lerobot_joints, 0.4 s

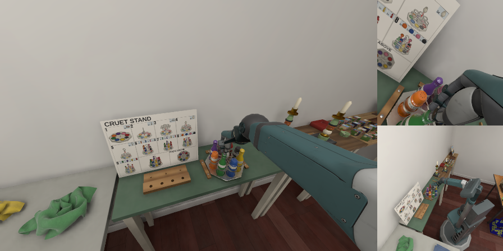R joints -31 -6 110 39 0, 451 257 165, 0 0 -100, 85 52 0, 0, tips 15 41 125, 24 53 125, 7 51 125. Torso joints 399. Base. Camera 19 214 571, 74 38 -55, 46 -89 0
{"j1.pos": -31.4, "j2.pos": -6.1, "j3.pos": 110.3, "j4.pos": 38.7, "j5.pos": 0.0, "grip.pos": 0, "thumb_x.pos": 15.4, "thumb_y.pos": 41.4, "thumb_z.pos": 125.1, "index_x.pos": 24.0, "index_y.pos": 52.8, "index_z.pos": 125.4, "middle_x.pos": 6.8, "middle_y.pos": 50.9, "middle_z.pos": 125.1, "t1.pos": 399.2, "forward.pos": 0.0, "left.pos": 0.0, "turn_left.pos": 0.0}

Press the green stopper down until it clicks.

{"j1.pos": -31.4, "j2.pos": -5.0, "j3.pos": 112.6, "j4.pos": 35.5, "j5.pos": 0.0, "grip.pos": 0, "thumb_x.pos": 15.5, "thumb_y.pos": 48.9, "thumb_z.pos": 122.0, "index_x.pos": 22.9, "index_y.pos": 51.5, "index_z.pos": 124.3, "middle_x.pos": 5.9, "middle_y.pos": 47.5, "middle_z.pos": 123.5, "t1.pos": 398.7, "forward.pos": 0.1, "left.pos": 0.0, "turn_left.pos": 0.0}
